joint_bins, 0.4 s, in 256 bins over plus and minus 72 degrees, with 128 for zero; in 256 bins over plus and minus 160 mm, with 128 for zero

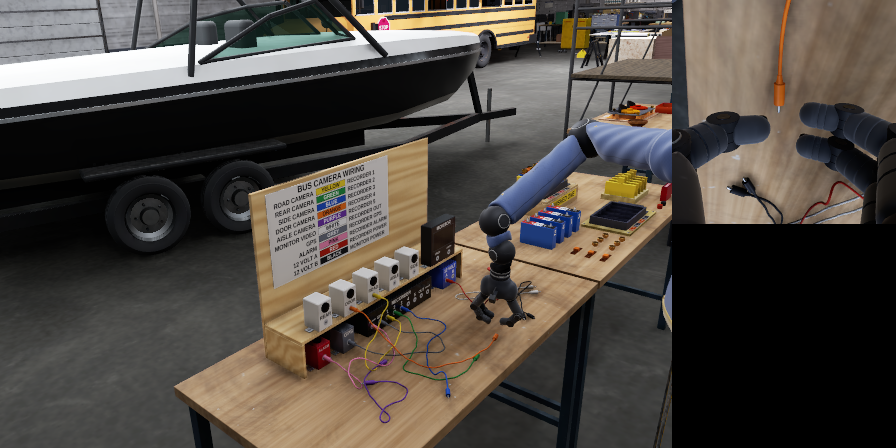R joints 79 73 -110 118 -70 -25 152, 515 -528 60, 2 -16 -99, 95 -30 7, 22, tips 0 -23 159, 15 22 160, -15 22 160. Torso joints 909. Base. Camera 553 1134 1012, 26 -90 -35, -97 -26 -5

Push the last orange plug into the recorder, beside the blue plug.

123 123 127 124 134 125 126 38 128 128 128 128 128 128 128 128 128 128 128 128 128
